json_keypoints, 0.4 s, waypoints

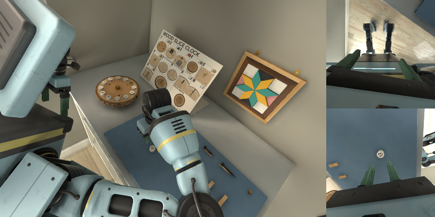R 389 -362 75, 0 1 -100, -87 49 0, 35. L 284 -26 176, -38 1 -93, -21 -97 8, 110. Base. Camera 62 -487 624, 66 20 -73, 41 -91 12
{"right": {"points": [388.8, -363.3, 195.4, 413.2, -375.6, 75.4, 365.3, -349.1, 75.4]}, "left": {"points": [329.4, -27.1, 287.2, 270.0, -89.1, 181.1, 298.0, 37.5, 171.1]}, "base": [0.0, 0.0, 0.000]}

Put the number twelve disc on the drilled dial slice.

{"right": {"points": [377.0, -377.7, 166.5, 400.7, -389.4, 46.3, 352.2, -364.1, 46.7]}, "left": {"points": [329.7, -27.0, 287.1, 270.3, -88.9, 181.0, 298.3, 37.6, 171.1]}, "base": [0.0, -0.1, 0.000]}
